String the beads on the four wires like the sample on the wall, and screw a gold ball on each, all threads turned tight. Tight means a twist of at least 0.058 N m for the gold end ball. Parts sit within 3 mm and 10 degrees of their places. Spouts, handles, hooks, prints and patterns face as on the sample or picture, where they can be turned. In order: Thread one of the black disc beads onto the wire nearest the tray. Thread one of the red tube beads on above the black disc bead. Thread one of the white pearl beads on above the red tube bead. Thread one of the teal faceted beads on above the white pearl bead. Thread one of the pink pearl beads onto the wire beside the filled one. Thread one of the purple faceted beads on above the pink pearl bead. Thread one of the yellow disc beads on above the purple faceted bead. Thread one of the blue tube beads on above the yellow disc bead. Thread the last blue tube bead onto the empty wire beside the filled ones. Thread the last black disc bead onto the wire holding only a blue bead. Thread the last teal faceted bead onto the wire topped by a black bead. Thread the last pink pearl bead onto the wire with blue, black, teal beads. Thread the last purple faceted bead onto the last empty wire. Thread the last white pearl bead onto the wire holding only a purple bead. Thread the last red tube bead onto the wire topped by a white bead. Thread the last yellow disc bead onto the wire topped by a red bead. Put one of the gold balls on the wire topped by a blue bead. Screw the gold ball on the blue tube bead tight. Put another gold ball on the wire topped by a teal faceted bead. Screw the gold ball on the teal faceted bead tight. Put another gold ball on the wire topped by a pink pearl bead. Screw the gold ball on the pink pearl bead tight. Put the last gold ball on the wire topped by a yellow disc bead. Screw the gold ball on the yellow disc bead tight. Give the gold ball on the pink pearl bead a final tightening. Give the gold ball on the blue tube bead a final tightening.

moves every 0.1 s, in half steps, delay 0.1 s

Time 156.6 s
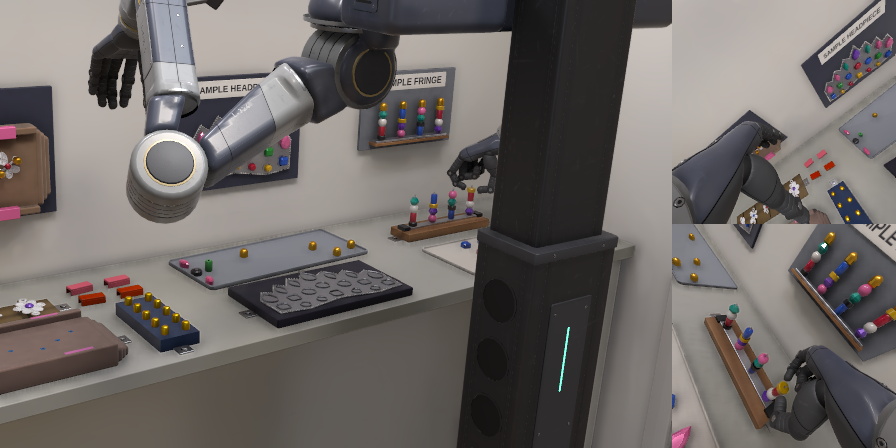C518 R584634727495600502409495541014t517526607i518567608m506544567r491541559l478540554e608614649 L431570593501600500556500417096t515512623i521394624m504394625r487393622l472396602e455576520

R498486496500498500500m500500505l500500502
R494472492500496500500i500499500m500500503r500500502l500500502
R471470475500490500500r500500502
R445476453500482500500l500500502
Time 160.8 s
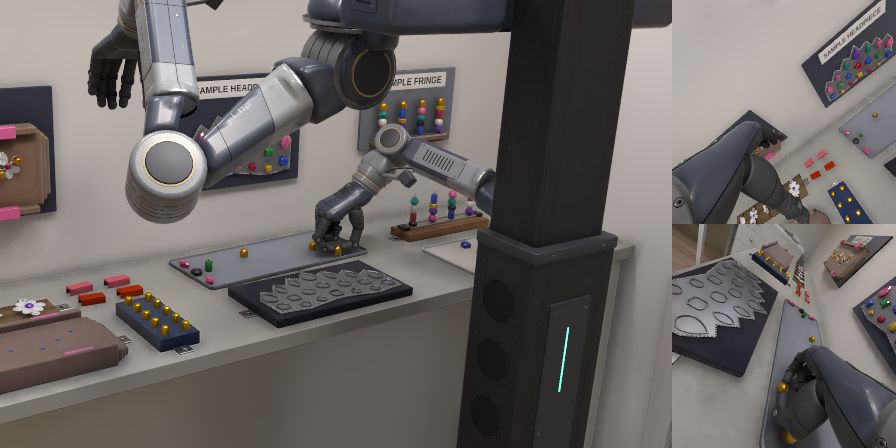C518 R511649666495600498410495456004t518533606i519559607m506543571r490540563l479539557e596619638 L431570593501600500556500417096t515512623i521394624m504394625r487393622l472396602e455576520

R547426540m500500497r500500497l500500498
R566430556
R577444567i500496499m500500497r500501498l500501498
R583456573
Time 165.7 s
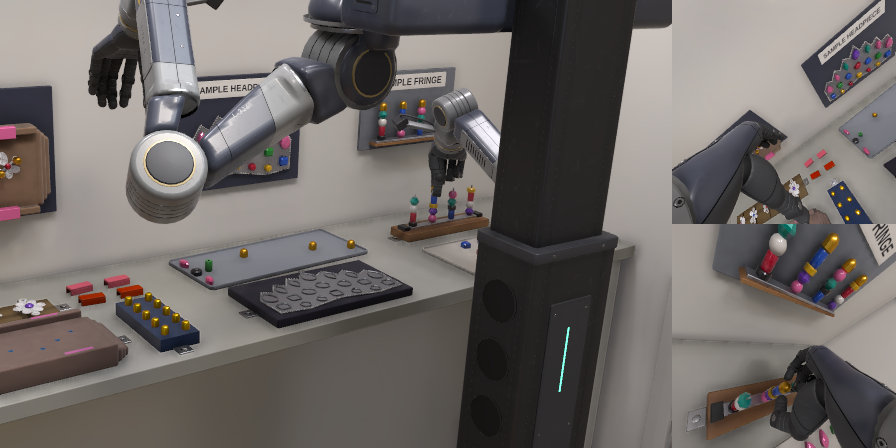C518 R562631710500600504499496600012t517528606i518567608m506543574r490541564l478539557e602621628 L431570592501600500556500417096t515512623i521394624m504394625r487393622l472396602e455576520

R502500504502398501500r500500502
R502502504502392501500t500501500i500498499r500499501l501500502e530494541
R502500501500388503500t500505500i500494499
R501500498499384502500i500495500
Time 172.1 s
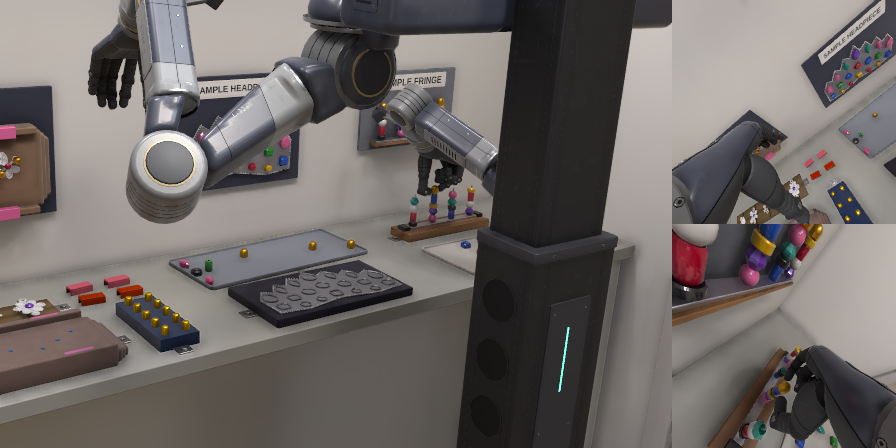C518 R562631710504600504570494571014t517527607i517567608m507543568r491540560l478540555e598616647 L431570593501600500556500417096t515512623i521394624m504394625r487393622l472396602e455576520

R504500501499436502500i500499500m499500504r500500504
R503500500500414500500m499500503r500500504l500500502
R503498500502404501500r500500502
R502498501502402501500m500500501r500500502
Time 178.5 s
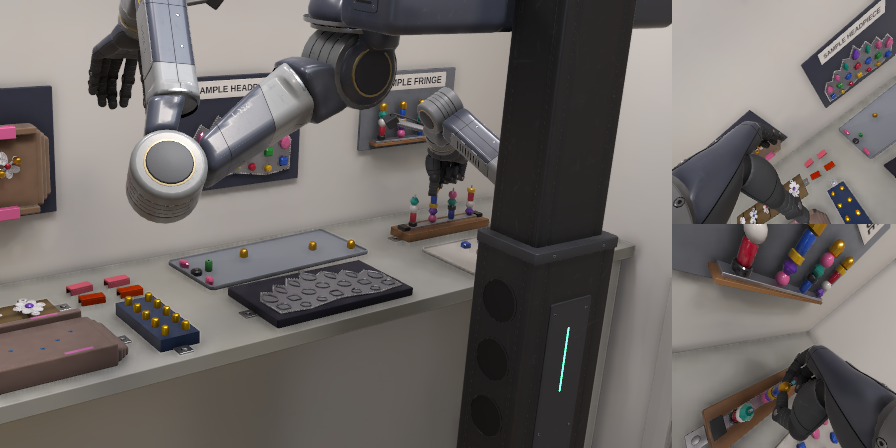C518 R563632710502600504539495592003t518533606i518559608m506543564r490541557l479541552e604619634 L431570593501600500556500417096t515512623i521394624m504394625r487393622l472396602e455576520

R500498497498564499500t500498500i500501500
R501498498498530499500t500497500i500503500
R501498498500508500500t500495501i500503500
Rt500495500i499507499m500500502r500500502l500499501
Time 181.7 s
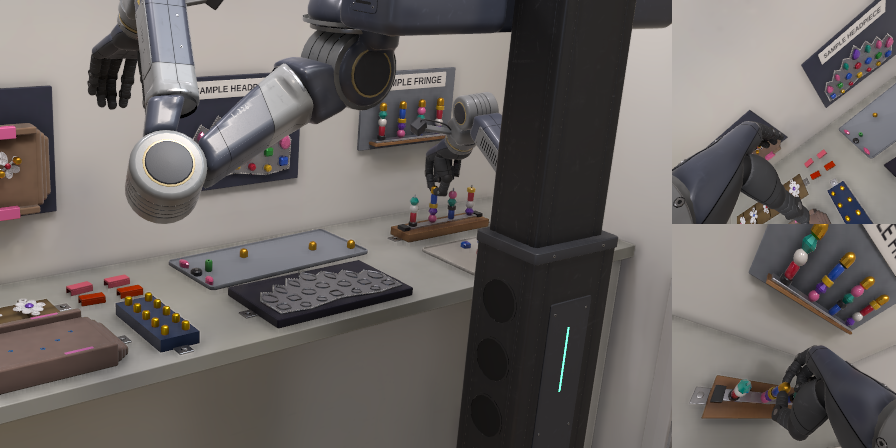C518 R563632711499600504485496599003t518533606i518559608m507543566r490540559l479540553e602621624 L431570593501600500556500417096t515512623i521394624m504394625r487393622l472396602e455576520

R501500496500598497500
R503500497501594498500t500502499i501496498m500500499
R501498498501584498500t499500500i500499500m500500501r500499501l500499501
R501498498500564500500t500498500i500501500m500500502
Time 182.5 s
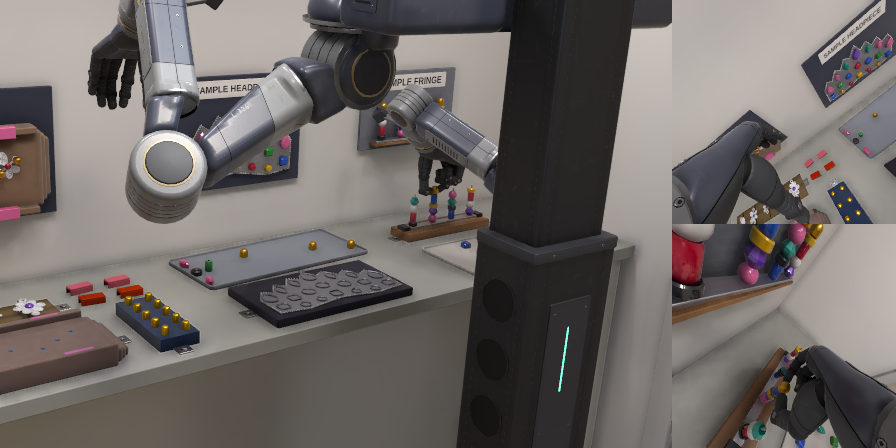C518 R563632710504600504571495570008t518530606i518563608m507543566r491540558l478540553e600616648 L431570593501600500556500417096t515512623i521394624m504394625r487393622l472396602e455576520

R503500500500488500500m500500506r499501504
R502500501500458500500m500500506r499501504l500499504
R502500501499430502500l500500503e529518435
R503500500499412502500r500501503
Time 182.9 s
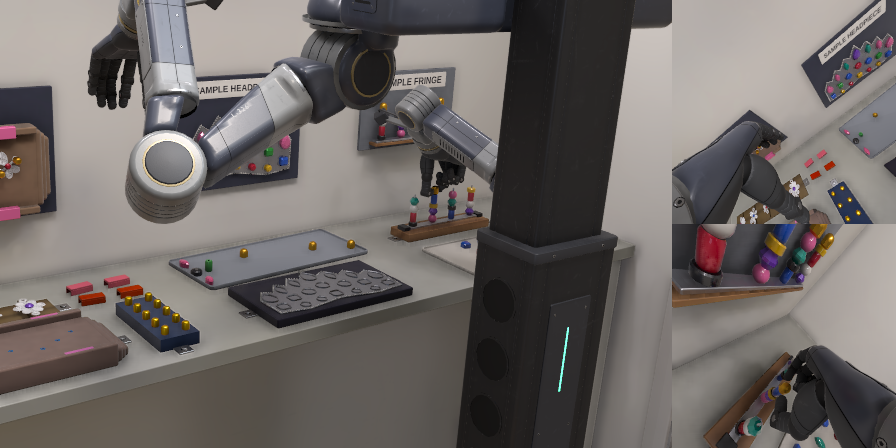C518 R562632710503600504554495584012t517527606i517567608m507543572r490540563l479539558e602617644 L431570593501600500556499417096t515512623i521394624m504394625r487393622l472396602e455576520

R503498500502406501500m500500501r500500502
R502498501502404501500r500500502l500500501
R500498503502402501500
R500500503502400501500
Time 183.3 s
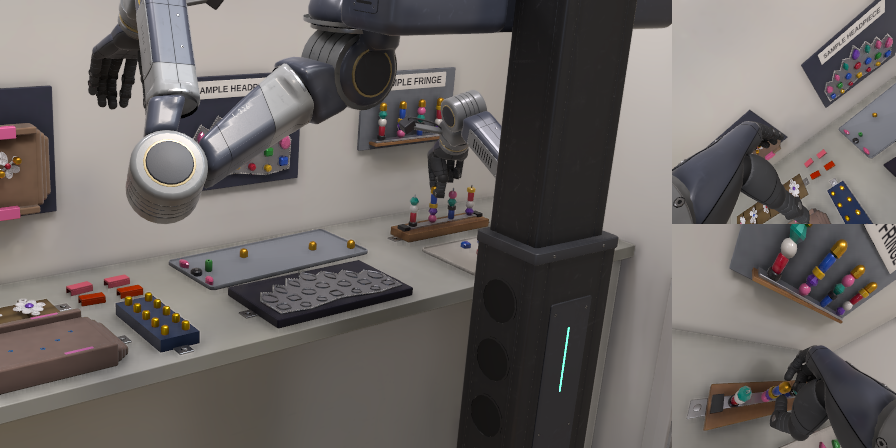C518 R562632710500600504485496599012t517527606i517567608m507543574r490540565l478539559e603621626 L431570592501600500556500417096t515512623i521394624m504394625r487393622l472396602e455576520

R500500503502394501500e534494531
R502500501502388501500t500505501i501494500
R503500500499386502500
R501500498499384502500
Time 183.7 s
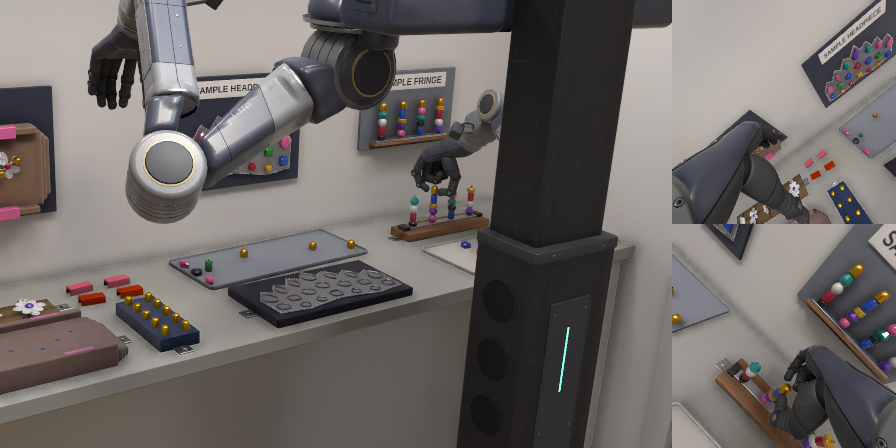C518 R562632711496600503418495557009t517529606i518564608m507543574r490540566l478539560e609619632 L431570593501600500556500417096t515512623i521394624m504394625r487393622l472396602e455576520

R501500498499382502500t500501500i500494500
R500498500499390502500t500497500i501495500e539438612
R498498499499408502500t500496499i501494499
R501498498500450500500t500500499i500498498
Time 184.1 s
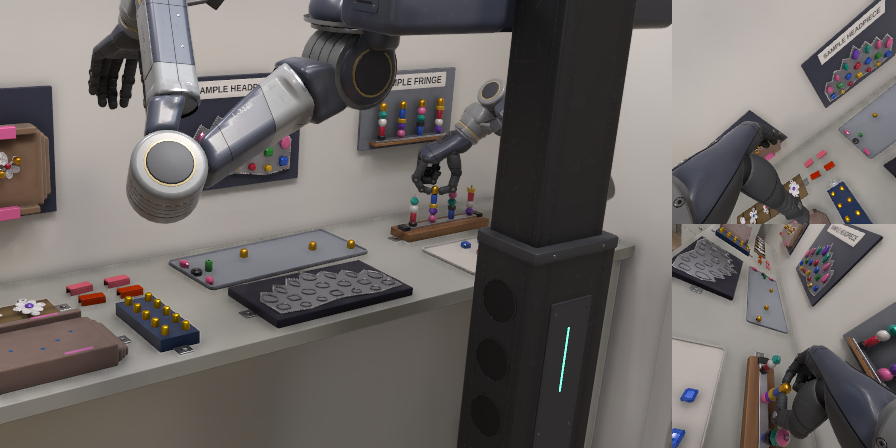C518 R561632711495600499403495476006t517530607i518559609m507543574r490540566l478539560e621608655 L431570593501600500556500417096t515512623i521394624m504394625r487393622l472396602e455576520

R504498498500512500500t500504498i500497497m500500498r500500498l501500498
R505498497500566500500t501507497i501495496m500500497r500500497
R505498497500598500500m500500497l501501497
R504498498500612500500t501505498i501493497m500500497r500500497
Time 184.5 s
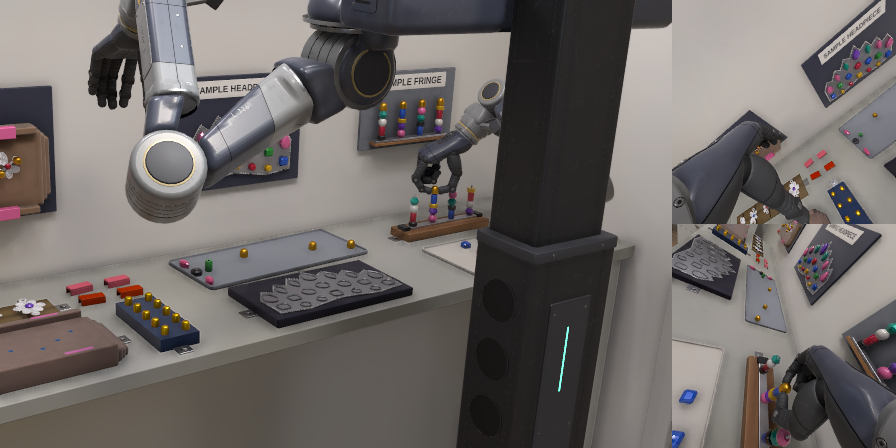C518 R561632711495600500400495496003t517532605i518558608m507543572r490540564l479539558e621609654 L431570593501600500556500417096t515512623i521394624m504394625r487393622l472396602e455576520

R504498498500618500500m500500497r500500497l501500497
R503496497500618500500m500500497l500500498
R503496497500614500500m500500497r500500497l500500498
R503498497501610498500m500500497l500500498
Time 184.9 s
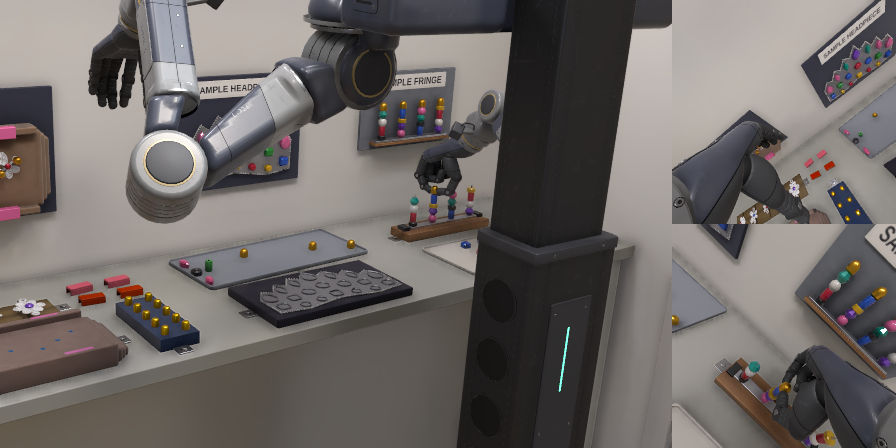C518 R562632711496600503433495575003t518533606i518559608m507543568r490540561l479540555e609619631 L431570593501600500556500417096t515512623i521394624m504394625r487393622l472396602e455576520

R503498497500604497500
R501498496501598498500m500500497r500501497l500501498e508498525
R501498496501598498500
R503500497501598498500
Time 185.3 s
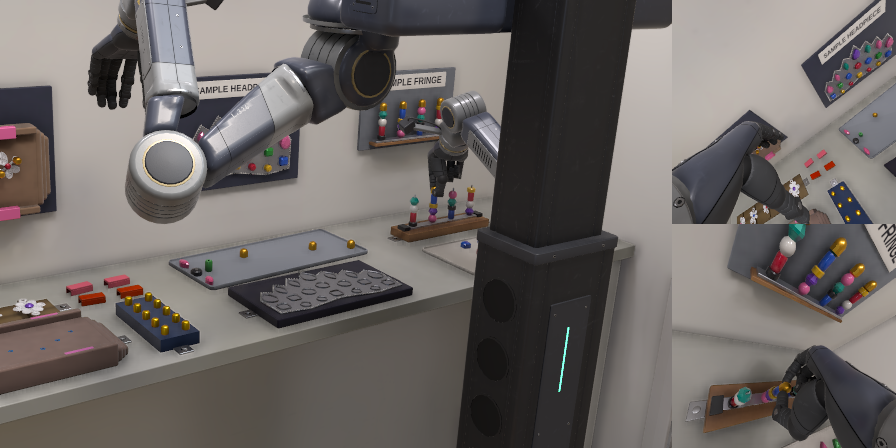C518 R563632710500600504505496600002t518534606i518559608m507543565r490541558l478540553e603621626 L431570593501600500556500417096t515512623i521394624m504394625r487393622l472396602e455576520

R501498496501594498500t500502499i501496498r500500501
R501498496501584498500t499500500i500500501m500500501l500499501
R501496498500560500500t500498500i500501500r500499501
R501496498500528500500t500497500i500503500
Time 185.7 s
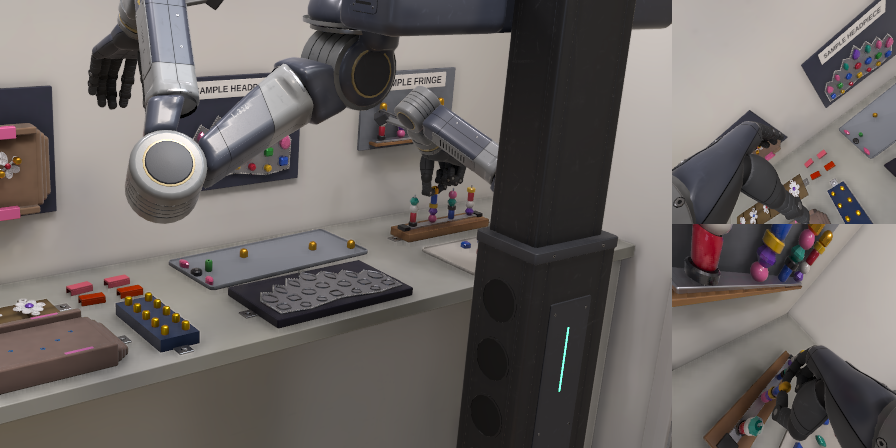C518 R562632710503600504565494575003t518533606i518560609m507543564r490541558l478540553e602617645 L431570593501600500556500417096t515512623i521394624m504394625r487393622l472396602e455576520

Rt500495501i499504499
Rt500494501i499507499m500500503r500500502l501500502
Rt499497500i499505499m500500506r500500504l501499504
R503500500500484500500t500499499m500500506r500499504
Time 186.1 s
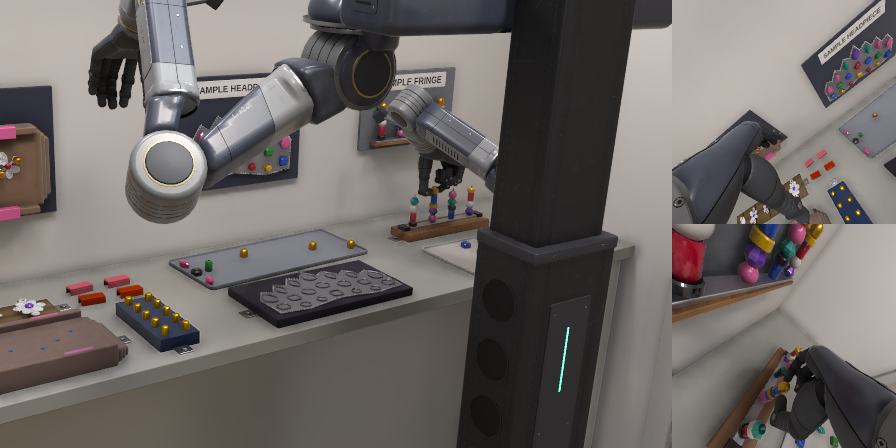C518 R563632710504600504571494571012t518527607i517565608m507543566r490540559l478540554e600616649 L431570593501600500556500417096t515512623i521394624m504394625r487393622l472396602e455576520

R503502503499454502500m500500506r500500502l500500504
R502500501499428502500r500500502l500500502e528516432
R503500500500412500500i500499500r500500502l500500502
R503500500502406501500m499500501r500500502
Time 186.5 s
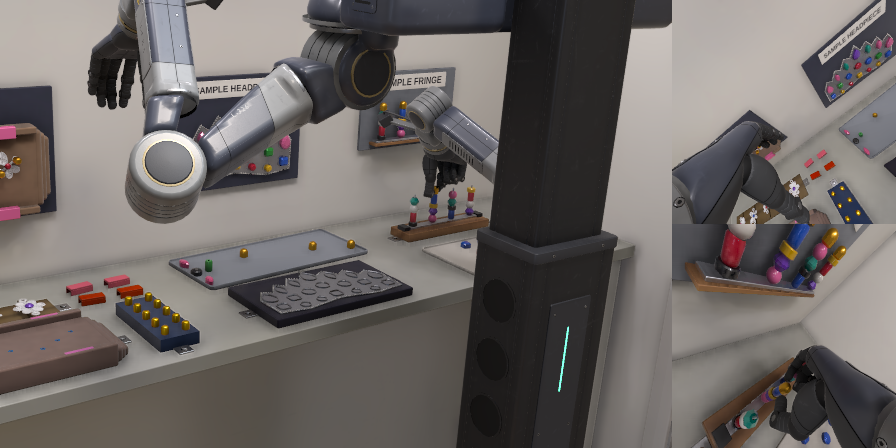C518 R562632710502600504537496593013t518527606i517567608m507543573r490540563l478539558e604618640 L431570593501600500556500417096t515512623i521394624m504394625r487393622l472396602e455576520

R502498501502404501500r500500502
R500498503502404501500
R500498503502400501500
R500500503502394501500r500501501e541492538
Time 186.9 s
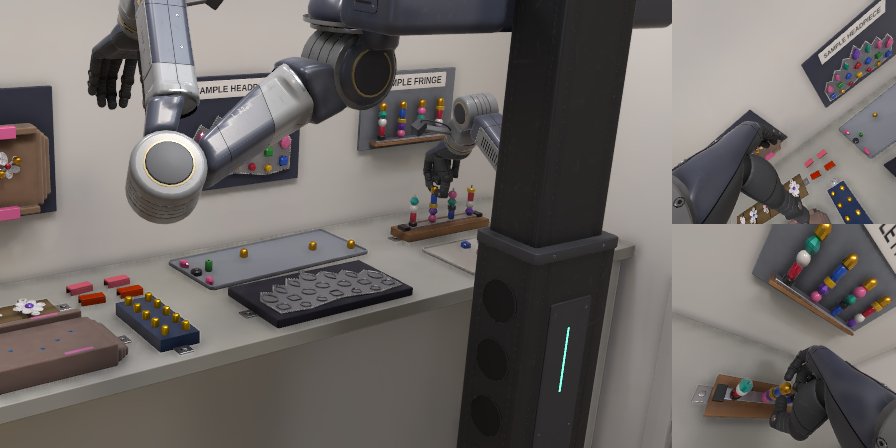C518 R562632710499600504465496594012t518527606i517566608m506543574r490540565l478539559e603621625 L431570593501600500556500417096t515512623i521394624m504394625r487393622l472396602e455576520

R502500501502388501500t500505500i501495500
R503500500499384502500
R501500498499382502500i501495500
R501500498499384502500t500501500i500495500
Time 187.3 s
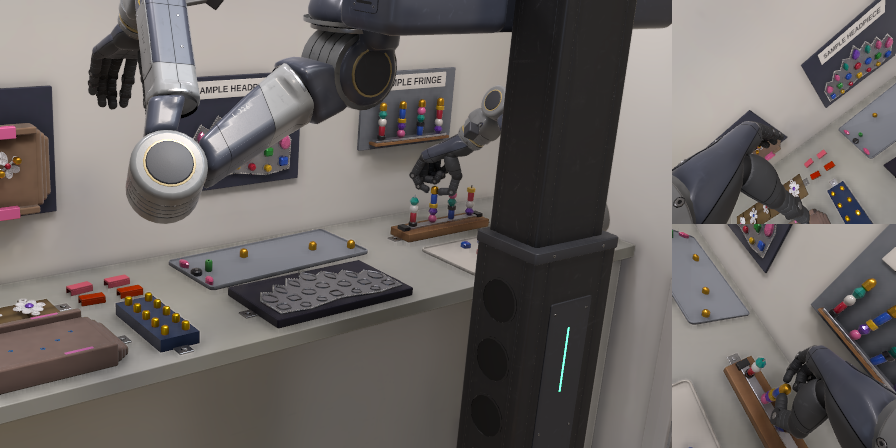C518 R562632711496600502406495535007t518531606i518562608m506543574r490541566l478539559e615617638 L431570593501600500556500417096t515512623i521394624m504394625r487393622l472396602e455576520

R500498500499392502500t499497500i500495500
R498496499499408502500i500495500
Rt500500499i500498499
R504498498500516500500t501504499i501497497m500501499r500500498l501500499
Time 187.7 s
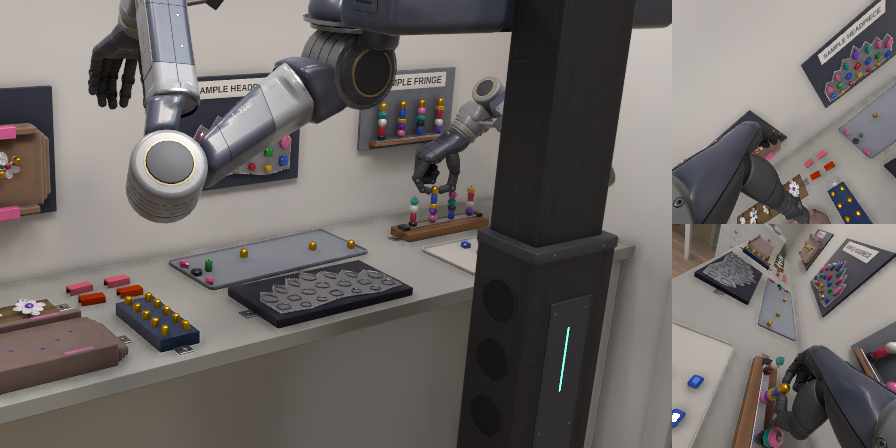C518 R561632711495600498407494463007t517529606i518559609m506543573r490541566l478539559e622604660 L431570593501600500556500417096t515512623i521394624m504394625r487393622l472396602e455576520

R505498497500564500500t501507498i501495496m501500497r500500497l501500497e502536439
R505500497500592500500t501503499i501497498
R504500498500602500500t501503499i501496498m500500497r500500497
R504498498500606500500i501495497m500500497r500500497l501501498
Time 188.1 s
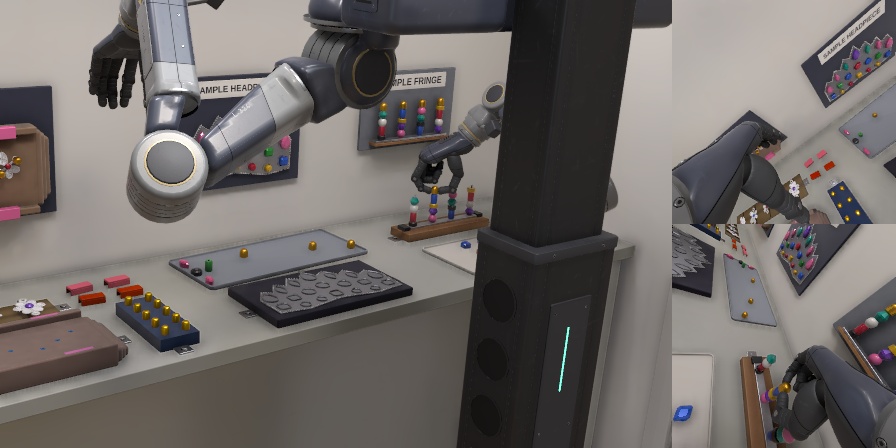C518 R562632711495600500401495514003t517533605i518559608m507543571r490540563l479539557e622611650 L431570593501600500556500417096t515512623i521394624m504394625r487393622l472396602e455576520

R503498497498606499500t501503499m500500497l501501498
R503498497500606497500i501494497m500500497r500500497l500501498
R503498497501604498500m500500497l500500498
R501498496501602498500m500500497r500500497l500500498
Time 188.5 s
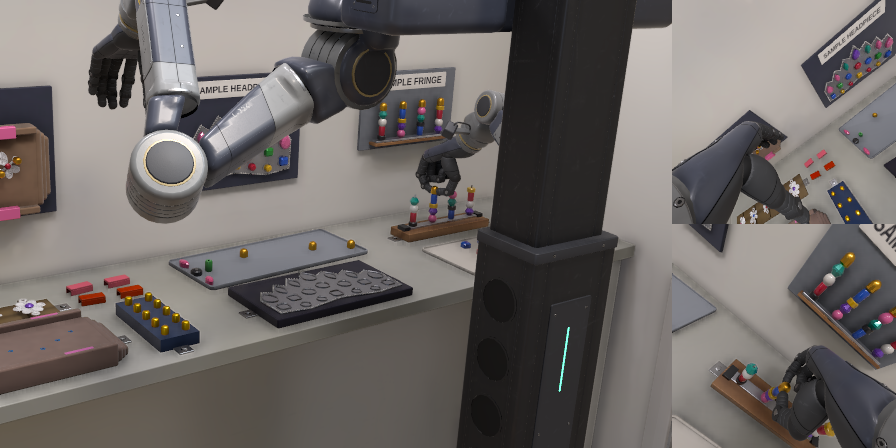C518 R562632711497600503441496581003t518533606i518559608m506543567r491540560l479540554e608619629 L431570593501600500556500417096t515512623i521394624m504394625r487393622l472396602e455576520

R501498496501598498500
R501500496501596498500m500501498r499501498l500501498e512496539
R501500496500594500500
R501498498501584498500
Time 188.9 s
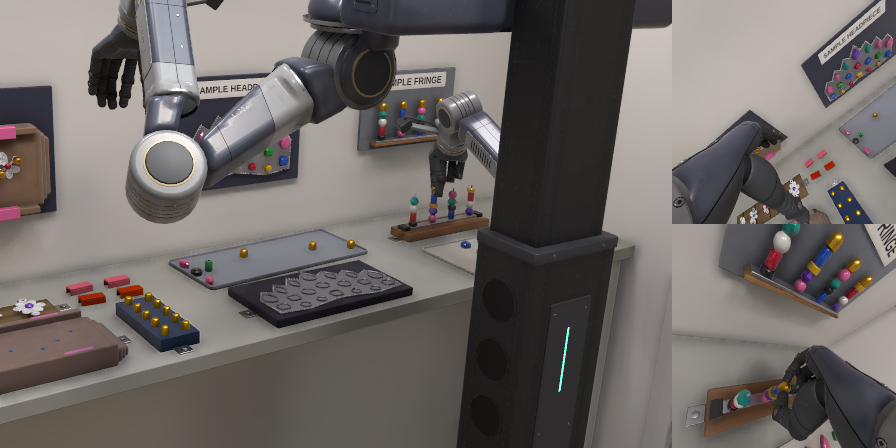C518 R563632710500600504511496599003t518534606i519559608m507544564r490541558l479540552e604620627 L431570593501600500556500417096t515512623i521394624m504394625r487393622l472396602e455576520

R501498498501568498500m500501499r500501499l500501499
R501496498501538498500
hold
Rt500501498i501495497r500501499
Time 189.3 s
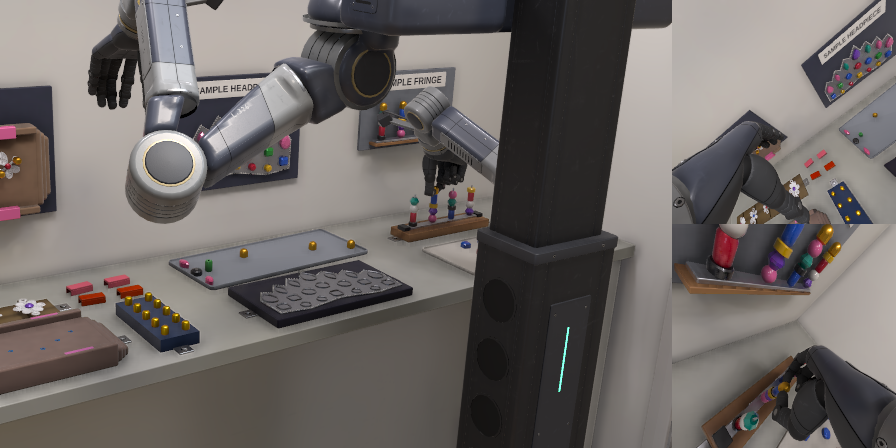C518 R563632710502600505550495587004t518533606i519559608m506545563r490542556l478542551e604618641 L431570593501600500556500417096t515512623i521394624m504394625r487393622l472396602e455576520

R503498500500500500500t500499499i500497498r500501500
R500498500500508500500m500500502r500500501l500500502
R501498498500532500500t500499500i500498499m500499502r500500502l500499502
R501498498500548500500m500499503
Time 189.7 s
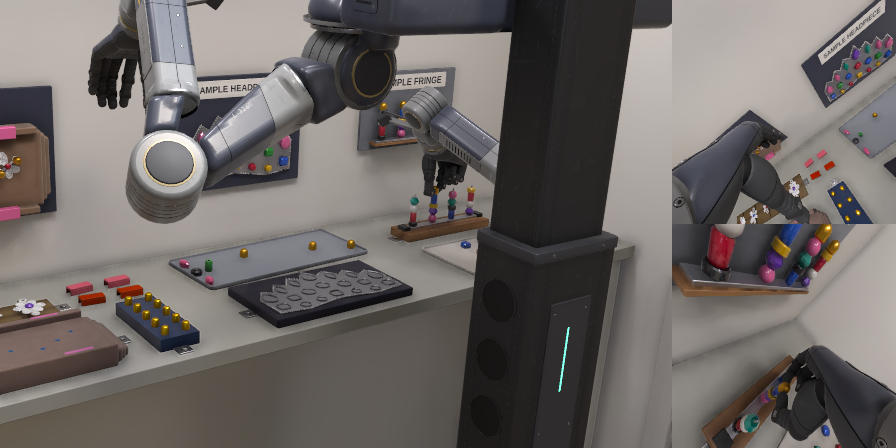C518 R563632710503600504555495583005t518532606i518559608m506545564r490542557l478542552e604617643 L431570593501600500556500417096t515512623i521394624m504394625r487393622l472396602e455576520

R500498497500534500500r500500502l501499502
Rt500502500i501496499
Rt500503499i501495498
Rt500503499m500500499r500500499l500500499
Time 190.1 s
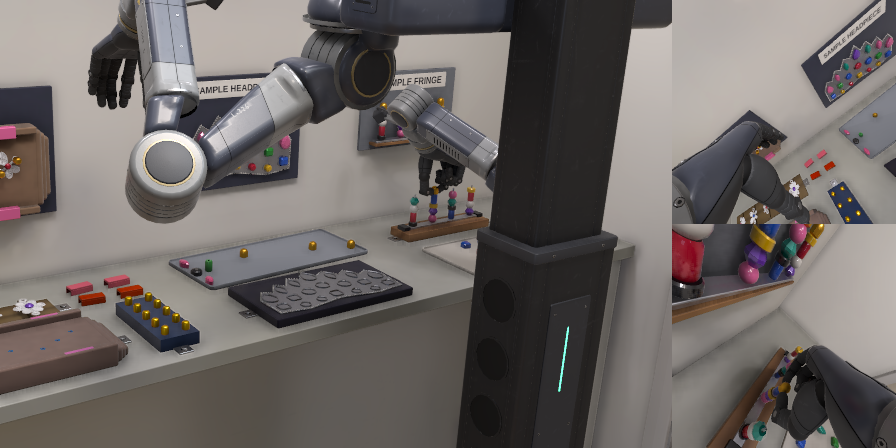C518 R563632710503600504571495571004t518532606i518559608m506544566r490542559l479540554e601616649 L431570593501600500556500417096t515512623i521394624m504394625r487393622l472396602e455576520

Rt500501499i500496498l500500499
Rm500500501
Rm500500501r500500501l500500501
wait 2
R503498500i501497499
R503496500500496500500i500499500
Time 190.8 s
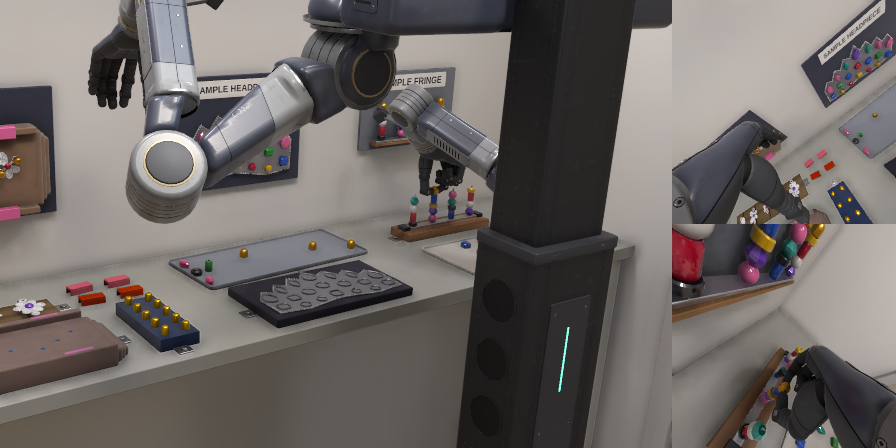C518 R563632710503600504570495571004t518533606i518559608m506544566r490542559l478540554e601615649 L431570593501600500556500417096t515512623i521394624m504394625r487393622l472396602e455576520

R503498500500468500500t500499500i500501500r500500499l500500499
R503500500500438500500t500497500i500502499e529516444
R503502500500418500500t500496500i500504499
R502502501499408502500t499495501i499505500l500500501
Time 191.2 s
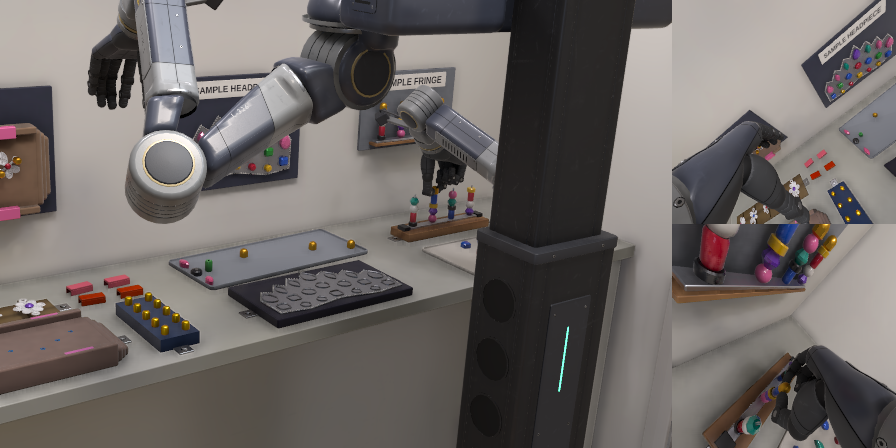C518 R563632710503600504551495586006t518531606i518561609m506544566r490542559l478540553e604617643 L431570593501600500556500417096t515512623i521394624m504394625r487393622l472396602e455576520

R500498500500404503500t500498500i499506500m500500504r500500502l501499502
R500496503503402503500i500503500m500500506r500500504l501498503
R500498503503402503500l501498503
R500500503502396501500m500500504r499500503e532494521
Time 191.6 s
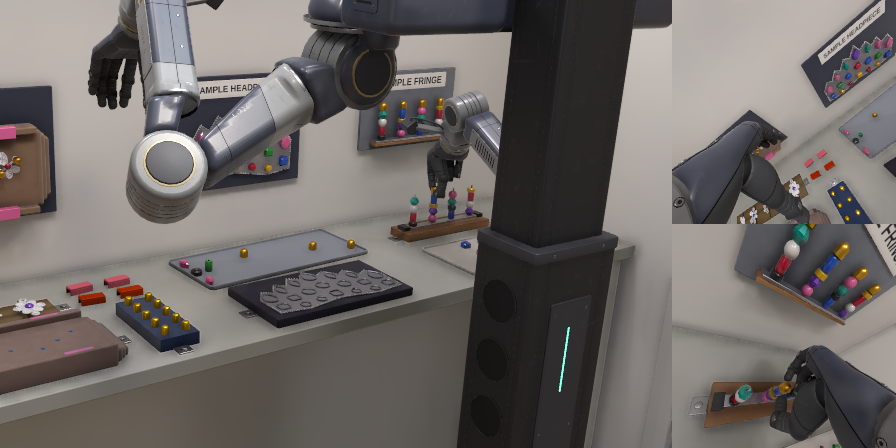C518 R562632710499600504481496598013t517527606i517566608m506544570r490542560l479539555e604620625 L431570593501600500556500417096t515512623i521394624m504394625r487393622l472396602e455576520

R502500501502390501500t500505500i500494499m500500503r500498504l500500504
R503500500500386500500l500501503
R503500500499384502500i500495500
R501500498499382502500t500498500i501495500r500500501
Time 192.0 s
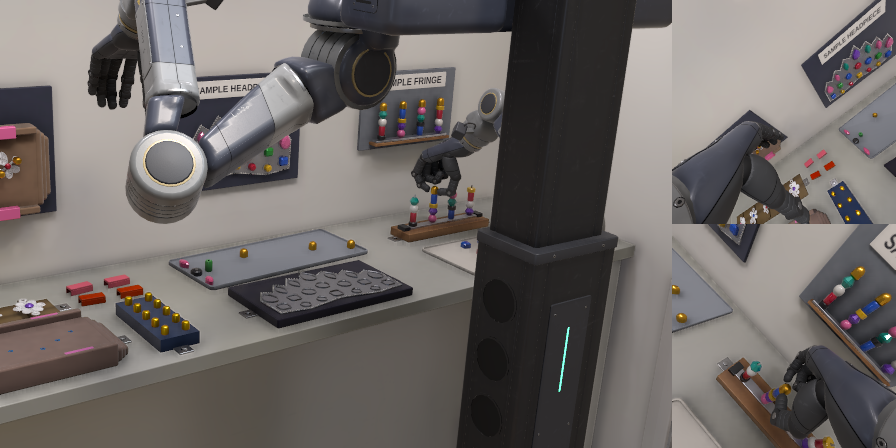C518 R562632711496600503415496553007t518531606i518562608m506544574r490540565l479538559e615617636 L431570593501600500556500417096t515512623i521394624m504394625r487393622l472396602e455576520

R498498499499386502500i501495500
R498498499499402502500t500498500i500499499e521438602
R501498498499432502500t500502499i500498498m500500498r500500498l500500499
R504498498500490500500t500506498i500496497m500500497r500500497l501500497
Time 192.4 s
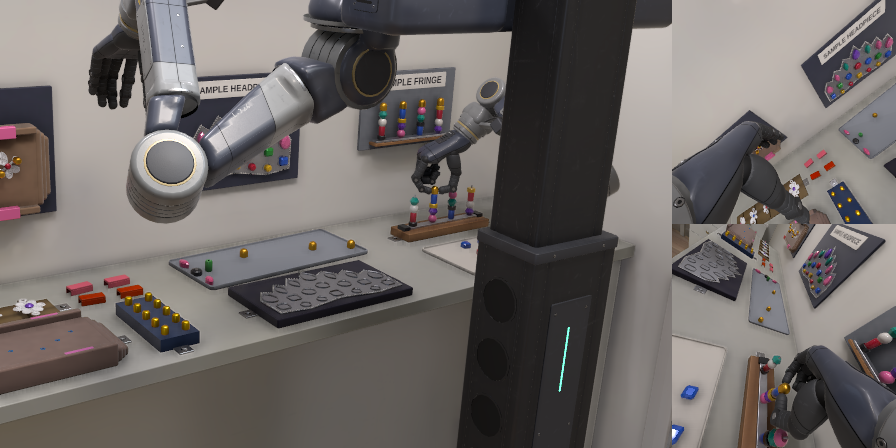C518 R561632711495600499404495473007t518529606i518559608m507544575r490540566l479539560e624605659 L431570593501600500556500417096t515512623i521394624m504394625r487393622l472396602e455576520

R504498498500546500500i501495497
R505498497500582500500t500506498i501494497m500500497r500500497
R505498497500600500500m500500497r500500497l501500497
R504498498500606500500i501493497m500500497
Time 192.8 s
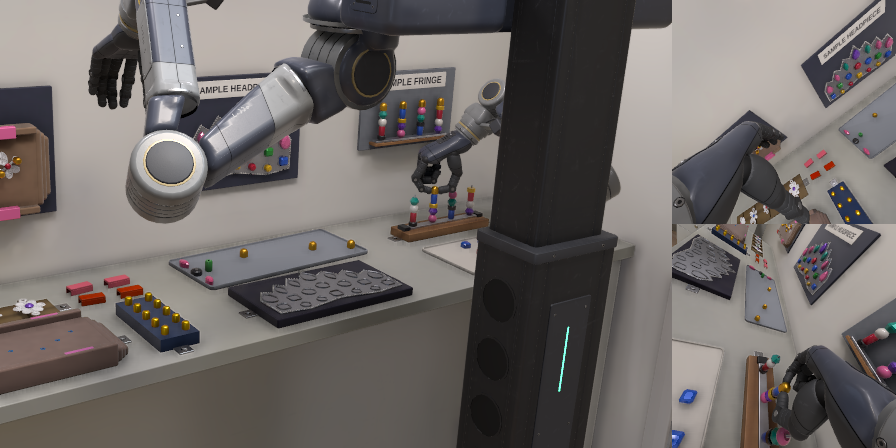C518 R561632711495600500400495496004t517533605i518559607m507544571r490540563l479539557e623609652 L431570593501600500556500417096t515512623i521394624m504394625r487393622l472396602e455576520

R503498497500606500500m500500497r500500497
R503498497500606500500m500500497r500500497l500500498
R503498497498606499500t501504498m500500497l500500498
R503498497500602497500
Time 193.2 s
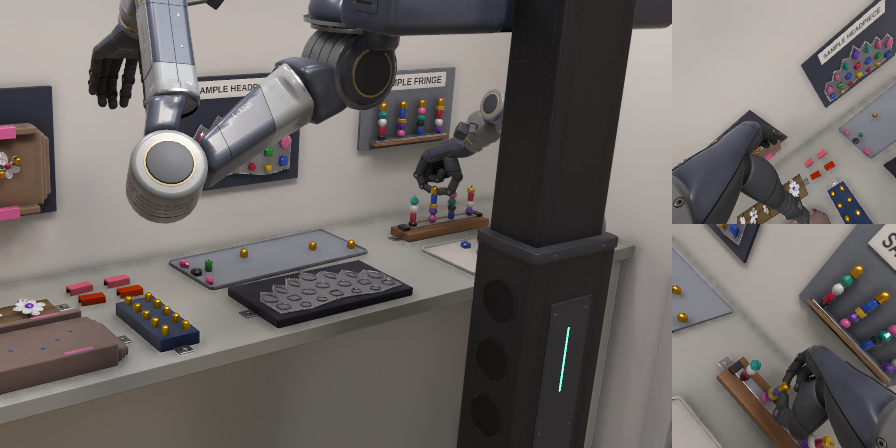C518 R562632711496600503428495569003t517533606i518559608m507544567r491540560l479539554e610619631 L431570593501600500556500417096t515512623i521394624m504394625r487393622l472396602e455576520

R501500496501598498500m500500497r499501498l500501498
R501500496501596498500e505498522
R501500496498596499500
R503500497500588500500m500501498r500502499l500501499
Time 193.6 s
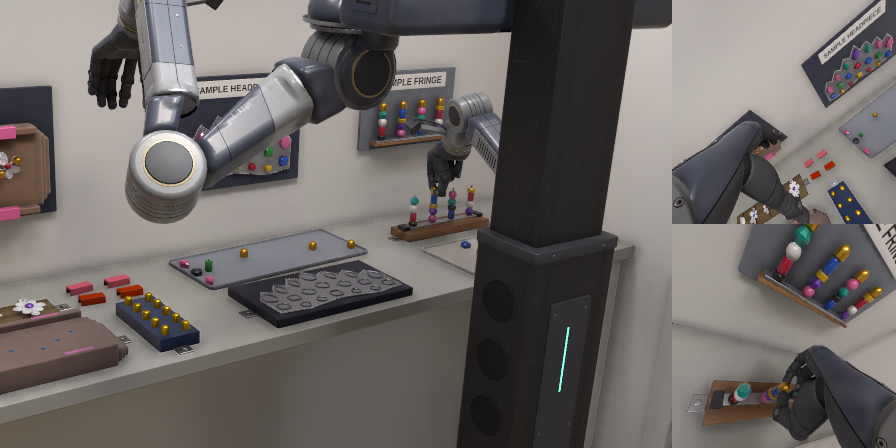C518 R563632710499600504495496600003t517534606i518559608m507544564r490540557l479540552e605620627 L431570593501600500556500417096t515512623i521394624m504394625r487393622l472396602e455576520

R503498497501576498500
R501498498501550498500
R501498498501522498500
hold
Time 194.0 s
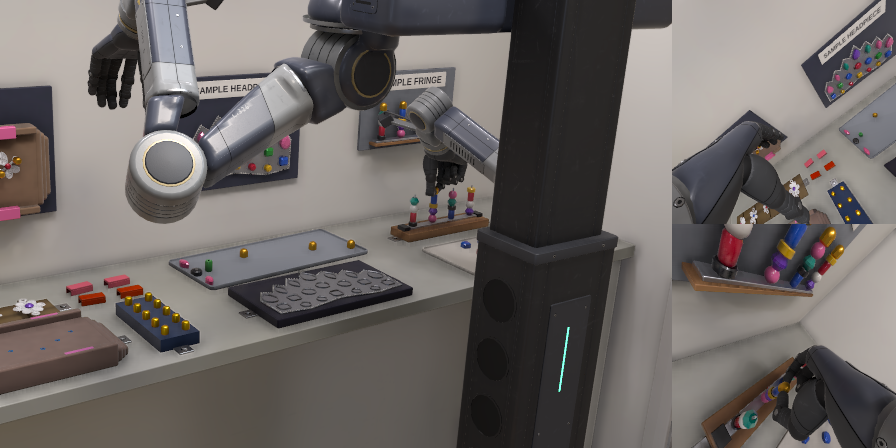C518 R563632710502600505548495587003t517534606i518559608m507545562r490542556l478541551e605618642 L431570593501600500556500417096t515512623i521394624m504394625r487393622l472396602e455576520

hold
R501498498499528502500
R501498498500552500500
R501498498498538499500
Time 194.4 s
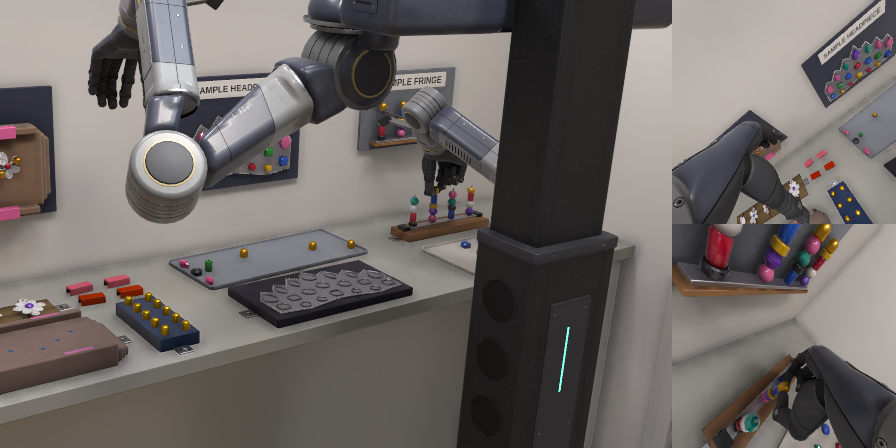C518 R563632710502600504558495581003t517533606i518559608m507545562r490542556l478541551e604617645 L431570593501600500556500417096t515512623i521394624m504394625r487393622l472396602e455576520

hold
hold
hold
hold
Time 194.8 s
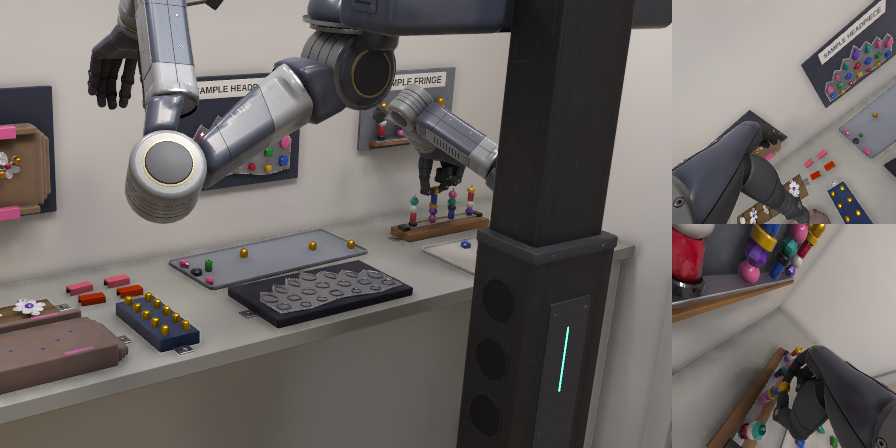C518 R563632710504600503571495571003t517533606i518559608m507545562r490542556l478541551e601615650 L431570593501600500556500417096t515512623i521394624m504394625r487393622l472396602e455576520

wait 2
Rt501502499i501496498
R503496500502496501500t500501500i500499500
R503498500502468501500t500498500i500501500
R503500500500438500500t500497501i500503500
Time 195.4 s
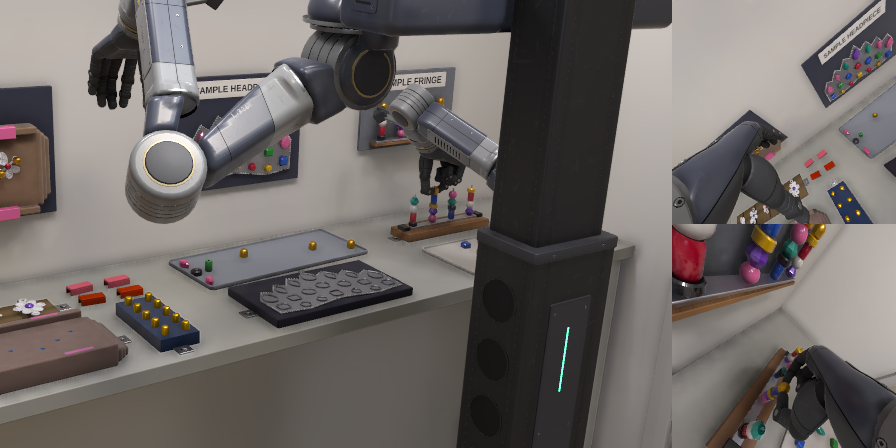C518 R563632710503600504567495574004t517533607i518560608m507545562r490542556l478541551e601615649 L431570593501600500556500417096t515512623i521394624m504394625r487393622l472396602e455576520

R503502500500418500500t500496500i500504499
R502502501499406502500t500495499i499506499m500499503r500499502l500499501
R502498501500404503500t500497499m500499506l501497503
R500498503503404503500r500499506l500498505
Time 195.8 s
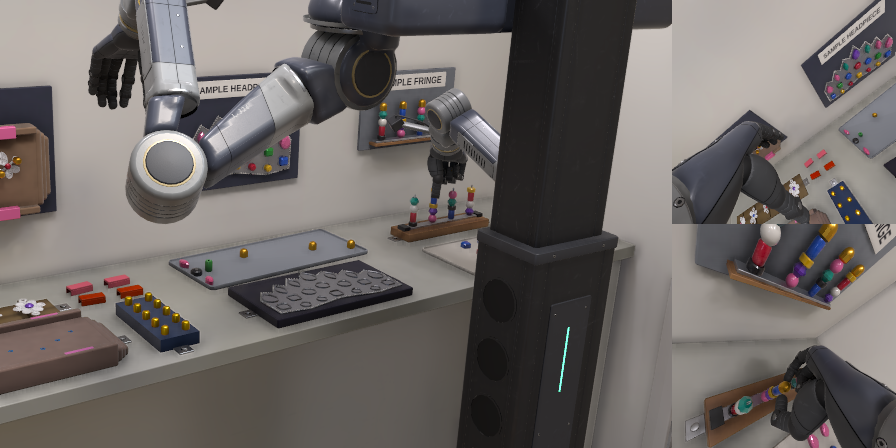C518 R563632710501600503509497600012t517528606i518565608m507544564r490541557l478541551e605620632 L431570593501600500556500417096t515512623i521394624m504394625r487393622l472396602e455576520

R500498503503402503500m500500506r500499504e507500480
R500498503502396501500m500500506l500500503
R502500501502390501500t501505500i501495500m500500506r500500505l501500504
R500500500502386501500
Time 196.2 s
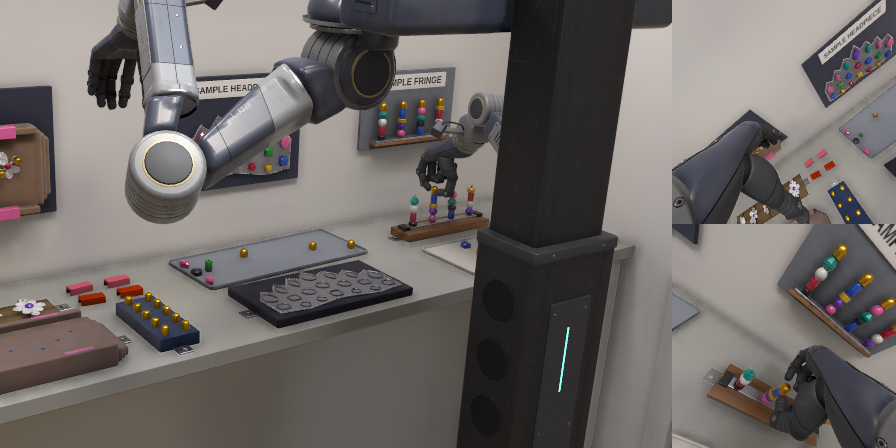C518 R562632711497600504437495578013t517527606i517567607m507544572r490540562l478539556e607620627 L431570593501600500556500417096t515512623i521394624m504394625r487393622l472396602e455576520

R501500498500384500500
R500500497499382502500i500495500
R501498498499386502500t499496500i500495500
R500498500499402502500
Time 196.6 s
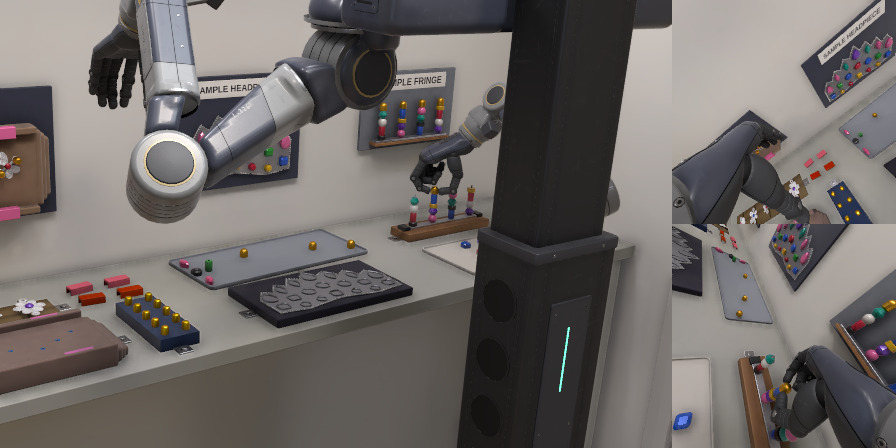C518 R562632711495600500400495501005t518532606i518561608m507544574r490540566l479539559e622612647 L431570593501600500556500417096t515512623i521394624m504394625r487393622l472396602e455576520

R498498499499430502500t499500500i500499499e505452572
R503498497500490500500t500504499i500497498m500500498r500500498l500501499
R505498497498546499500t501507498i501496497m500500497r500500497l500500497
R505498497498582499500i501495497m500500497l501500497
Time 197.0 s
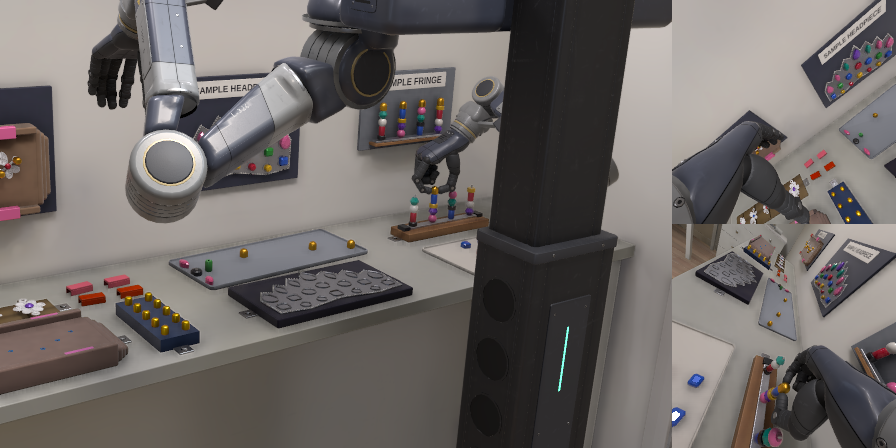C518 R561632711495600499404495472005t517531606i518559608m507544573r490541565l479539559e624603661 L431570593501600500556499417096t515512623i521394624m504394625r487393622l472396602e455576520

R504498498500600500500t501506498i501494497m500500497r500500497l501500497
R504498498500606500500m500500497r500500497l501501497
R504498498500608500500m500500497
R504498498501608498500m500500497r500500497l500500498
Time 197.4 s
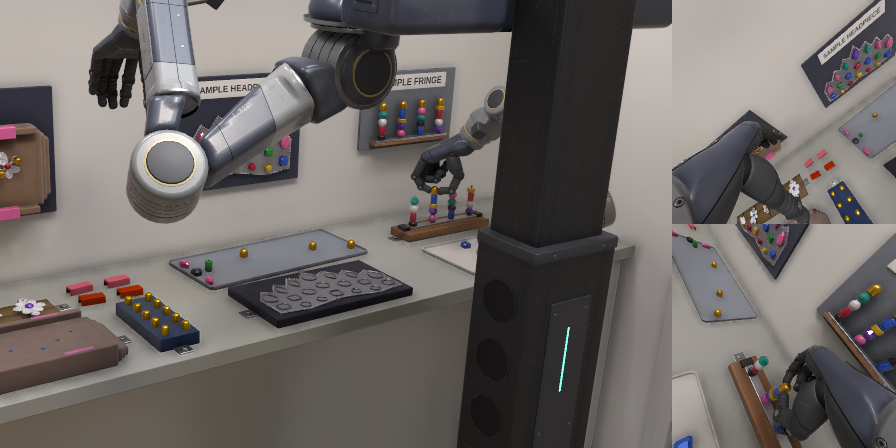C518 R562632711495600502410495544003t517533606i518559607m507544569r490540561l479540555e619615641 L431570593501600500556500417096t515512623i521394624m504394625r487393622l472396602e455576520

R504498498500606497500m500500497l500500498
R503500497498602499500m500500497r500500497l500500498
R503500497500598500500e479504482
R504500495501596498500t502504498m500500497r499501498l500501499
